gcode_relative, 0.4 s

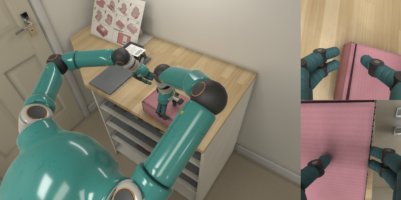R 514 -18 86, 10 0 -100, -100 1 -10, 59, tips 0 -41 145, 12 36 146, -12 34 146. L 603 133 114, 48 -27 -83, 7 -94 34, 32, tips 0 24 143, 12 -25 145, -12 -25 145. Base. Camera -26 -443 913, 48 47 -74, 62 -78 -10

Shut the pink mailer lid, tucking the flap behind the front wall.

T1 G91 G1 X0.1 Y0.5 Z-8.2 A0.0 B0.0 C0.0 S43.6
T1 M100 (thumb) 0.0 -4.7 0.8
T1 M100 (index) 0.0 3.5 0.6
T1 M100 (middle) 0.0 3.7 1.7
T2 G91 G1 X62.9 Y74.8 Z-4.1 A31.4 B-0.7 C-2.6 S35.5
T2 M100 (thumb) 0.0 4.2 2.4
T2 M100 (index) 0.0 -2.0 1.4
T2 M100 (middle) 0.0 -4.1 0.7
